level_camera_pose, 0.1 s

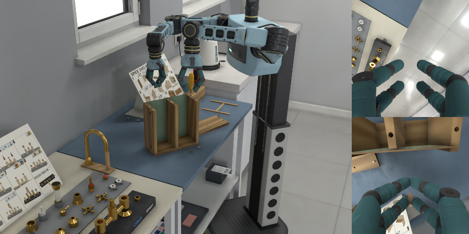R -98 741 1933, 1 100 1, -91 1 -42, 0, tips 19 -7 130, 19 7 130, -19 10 132, -19 -10 132. L 57 598 1514, -2 98 -19, 100 3 4, 18, tips 19 17 131, 19 -17 131, -19 -17 131, -19 17 131. Base. Camera 1869, 0 43 90, 100 0 0
R475685733501600501409501458000t500500500i500500500m500500500r500500500 L514650629498598481600503504018t500500500i500500500m500500500r500500500 B500500500

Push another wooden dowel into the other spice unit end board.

R472685715500600500410500456000t500502499i500497498m500493497r500506497 L514649628498598481600503504017t500499500
